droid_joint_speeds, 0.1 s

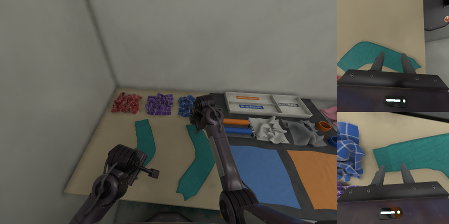R joints 19 -4 -7 86 -8 -99 -84, 562 -145 850, 12 1 -99, -98 -16 -12, 40. L joints -17 19 -30 135 15 -102 85, 327 121 880, 17 -2 -99, -89 43 -16, 42. Torso joints 758. Base. Head 0 49. Camera 132 0 1467, 66 0 -75, 0 -100 0

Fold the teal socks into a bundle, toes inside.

[0.32, -0.02, 0.02, -0.45, -0.04, -0.03, -0.08, 0.64, 0.17, -0.07, -0.47, -0.11, -0.12, -0.10, 0.24, 0.62, 0.000, 0.000, 0.000, 0.00, 0.00, 0.00]
